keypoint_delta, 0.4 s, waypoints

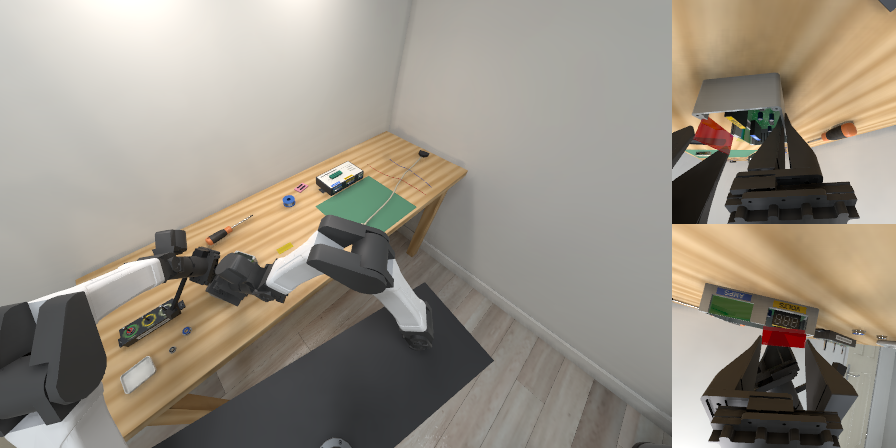R -309 643 304, -78 53 34, -32 13 -94, 59. L -389 670 344, 19 82 54, -94 0 33, 2. Camera 703, 0 76 65, 100 0 0

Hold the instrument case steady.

R501501505497507489500498496 L500500500504500498496500501
